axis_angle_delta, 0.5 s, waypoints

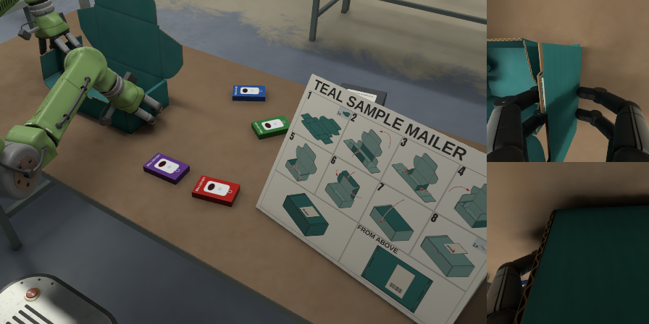R 533 -110 794, 56 -7 -82, 5 100 -5, 13, tips 18 -15 130, 18 14 127, -18 7 128, -18 -15 130. L 529 171 854, 0 -24 -97, 0 97 -24, 21, tips 18 19 131, 18 -18 131, -18 -18 131, -18 19 131. Base. Camera -156 -833 1494, 63 39 -67, 53 -85 0

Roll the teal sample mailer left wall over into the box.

right position: 0.0 0.1 -0.1; rotation: 0.35 -0.94 -0.03 0.4; gripper: 0.9; thumb: 0.0 0.3 -0.2; index: 0.0 0.0 0.0; middle: 0.0 -0.6 -0.3; ring: 0.0 0.6 -0.2
left position: 0.0 -7.9 4.1; rotation: -0.63 0.74 -0.22 0.4; gripper: 1.9; thumb: 0.0 -0.2 -0.1; index: 0.0 -0.1 0.0; middle: 0.0 0.0 0.0; ring: 0.0 -0.3 -0.1
base: 0.0 0.0 0.0
